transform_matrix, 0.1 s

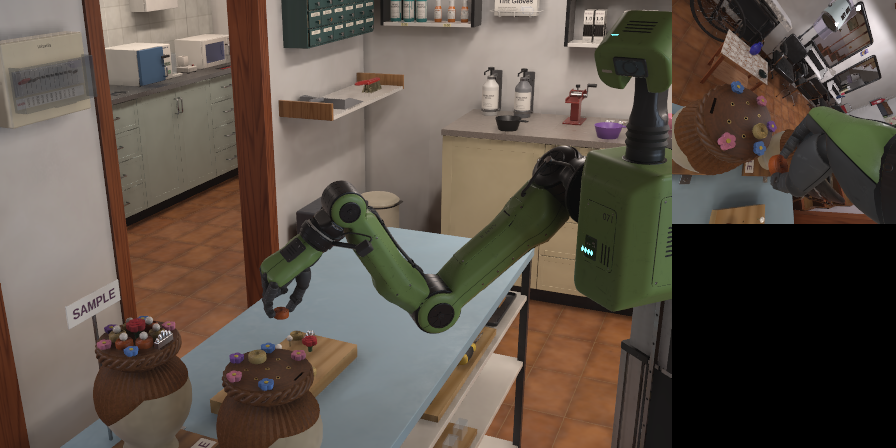R 615 -238 1119, 8 -33 -94, 98 22 0, 12, tips 15 28 124, 16 65 125, 6 45 63, -11 44 55. Base. Camera 979 1012 1734, -33 -88 -33, -93 36 -3
matrix: -0.203 0.976 0.077 0.615 0.918 0.217 -0.332 -0.238 -0.341 0.004 -0.940 1.119; gripper: 0.012; thumb: 0.015 0.028 0.124; index: 0.016 0.065 0.125; middle: 0.006 0.045 0.063; ring: -0.011 0.044 0.055
base: 0.000 0.000 0.000

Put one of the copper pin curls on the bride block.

matrix: -0.350 0.927 0.135 0.635 0.866 0.376 -0.330 -0.194 -0.357 0.001 -0.934 1.107; gripper: 0.000; thumb: 0.016 0.038 0.121; index: 0.016 0.055 0.122
